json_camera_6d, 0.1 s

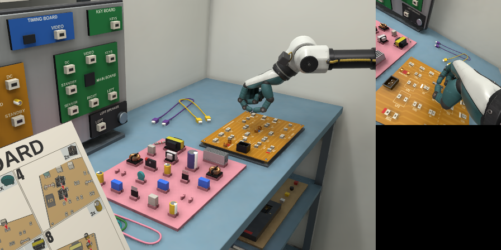R 184 -33 1130, -16 97 21, -85 -24 47, 0, tips 18 36 106, 19 52 108, 7 44 67, -10 42 60, -22 40 54. Base. Camera 489, 3 -92 -40
{"arm": {"position": [0.184, -0.033, 1.130], "rotation": [-0.498, 0.102, -0.861, -0.852, -0.239, 0.465], "gripper": 0.000, "thumb": [0.018, 0.036, 0.106], "index": [0.019, 0.052, 0.108], "middle": [0.007, 0.044, 0.067], "ring": [-0.010, 0.042, 0.060], "little": [-0.022, 0.040, 0.054]}, "base": [0.000, 0.000, 0.000]}

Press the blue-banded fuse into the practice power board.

{"arm": {"position": [0.208, -0.039, 1.147], "rotation": [-0.474, 0.107, -0.874, -0.867, -0.229, 0.442], "gripper": 0.000, "thumb": [0.018, 0.038, 0.105], "index": [0.019, 0.049, 0.106], "middle": [0.007, 0.044, 0.067], "ring": [-0.010, 0.042, 0.059], "little": [-0.021, 0.040, 0.054]}, "base": [0.000, 0.000, 0.000]}
